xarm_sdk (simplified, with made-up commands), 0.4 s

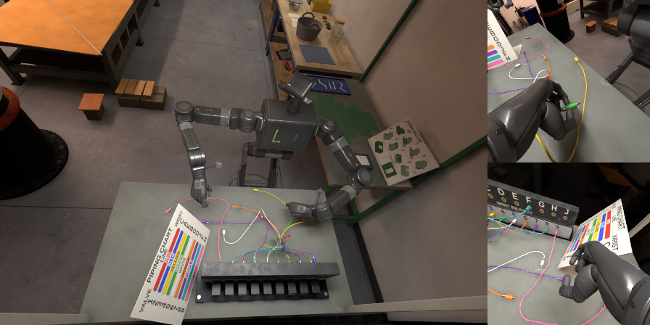R 404 -401 1054, 6 35 -93, 98 -17 0, 14, tips 18 27 106, 17 68 107, 7 43 74, -10 40 66, -21 40 59. L 370 77 920, -34 13 -93, 18 98 7, 2, tips 18 -34 106, 19 -58 107, 7 -45 63, -10 -43 55, -22 -42 50. Base. Camera 866 -398 2057, -56 14 -81, 3 99 15
right.set_servo_cartesian([404.2, -400.6, 1053.5, 180.0, -21.1, 80.0])
right.set_gripper_position(122)
right.move_thumb(17.6, 26.6, 106.2)
right.move_index(17.2, 67.6, 107.5)
right.move_middle(6.5, 43.2, 74.0)
right.move_ring(-10.0, 40.2, 65.8)
right.move_little(-21.2, 39.5, 59.2)
left.set_servo_cartesian([370.4, 76.6, 919.9, 175.7, -21.0, 171.0])
left.set_gripper_position(20)
left.move_thumb(18.3, -34.2, 105.6)
left.move_index(19.0, -57.9, 107.1)
left.move_middle(6.5, -45.0, 62.9)
left.move_ring(-10.0, -43.2, 55.4)
left.move_little(-22.0, -42.1, 50.4)
base.move(0.0, 0.0, 0.0)

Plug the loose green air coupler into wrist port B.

right.set_servo_cartesian([404.2, -400.7, 1053.5, 180.0, -21.1, 79.9])
right.move_index(16.9, 67.5, 107.5)
right.move_middle(6.5, 43.3, 74.1)
right.move_ring(-10.1, 40.6, 65.8)
right.move_little(-20.8, 39.5, 59.3)
left.set_servo_cartesian([383.4, 75.9, 936.7, 173.4, -20.5, 191.1])
left.set_gripper_position(0)
left.move_thumb(18.0, -38.4, 103.2)
left.move_index(19.1, -52.0, 103.8)
left.move_middle(6.5, -44.7, 63.0)
left.move_ring(-10.1, -43.4, 55.3)
left.move_little(-21.6, -42.1, 50.3)
